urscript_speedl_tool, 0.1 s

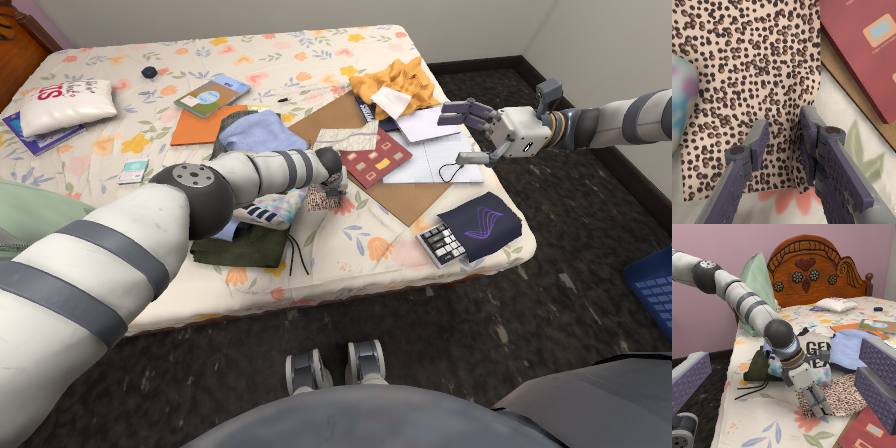R 206 288 337, -100 7 3, 4 10 99, 120. L -4 569 416, 7 92 39, 99 -10 6, 29. Camera 593, 0 89 46, 100 0 0

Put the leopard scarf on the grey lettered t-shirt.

speedl(in_tool([0.000, 0.000, 0.000, 0.00, 0.00, 0.00]), a=5) # right
rq_move(0) # right
speedl(in_tool([-0.001, -0.012, -0.007, -0.12, -0.03, -0.04]), a=5) # left
rq_move(209) # left
